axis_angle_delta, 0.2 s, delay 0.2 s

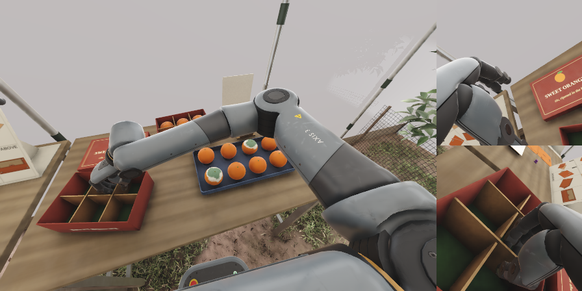R 412 257 66, 2 2 -100, 2 100 2, 16, tips 17 31 124, 25 64 124, 6 63 124, -14 63 121. L 460 411 339, 1 0 -100, -98 -17 -1, 96, tips 17 13 122, 29 -106 123, 6 -107 125, -18 -107 121. Base. Head -12 47. Camera 128 -16 505, 67 -14 -73, -20 -98 0

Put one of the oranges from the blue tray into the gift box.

right position: 0.0 0.0 2.0; gripper: 1.8; thumb: 0.0 -0.1 0.0; index: 0.0 0.0 0.0; middle: 0.0 0.1 0.0; ring: 0.0 0.2 0.0
left position: 0.0 0.0 0.0; rotation: 0.08 0.29 -0.95 0.2
